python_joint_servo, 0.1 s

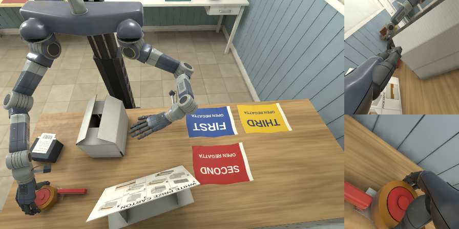R joints 27 62 -70 48 40 -50 27, 703 -228 851, 0 0 -100, 100 -5 0, 96, tips 15 -12 122, 21 107 123, 4 109 123, -12 106 122, -28 104 102. L joints 74 66 -69 82 114 -88 -69, 452 292 1018, 6 -28 -96, -24 93 -29, 30, tips 56 -104 74, 27 -143 97, 4 -153 102, -18 -145 97, -40 -124 84. Torso joints 605. Base. Camera 833 351 1745, -54 6 -84, 6 100 3
right.servo_j([0.466, 1.081, -1.228, 0.830, 0.707, -0.871, 0.477])
right.gripper.move(0.096)
right.move_thumb(0.015, -0.012, 0.122)
right.move_index(0.021, 0.107, 0.123)
right.move_middle(0.004, 0.109, 0.123)
right.move_ring(-0.012, 0.106, 0.122)
right.move_little(-0.028, 0.104, 0.102)
left.servo_j([1.294, 1.151, -1.212, 1.437, 1.990, -1.536, -1.203])
left.gripper.move(0.030)
left.move_thumb(0.056, -0.104, 0.074)
left.move_index(0.027, -0.143, 0.097)
left.move_middle(0.004, -0.153, 0.102)
left.move_ring(-0.018, -0.145, 0.097)
left.move_little(-0.040, -0.124, 0.084)
torso.move(0.605)
base.move(0.000, 0.000, 0.000)

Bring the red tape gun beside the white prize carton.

right.servo_j([0.470, 1.087, -1.223, 0.840, 0.709, -0.884, 0.474])
right.gripper.move(0.088)
right.move_thumb(0.015, -0.006, 0.124)
right.move_index(0.021, 0.104, 0.124)
right.move_middle(0.004, 0.107, 0.124)
right.move_ring(-0.012, 0.105, 0.122)
right.move_little(-0.028, 0.104, 0.103)
left.move_middle(0.004, -0.154, 0.102)
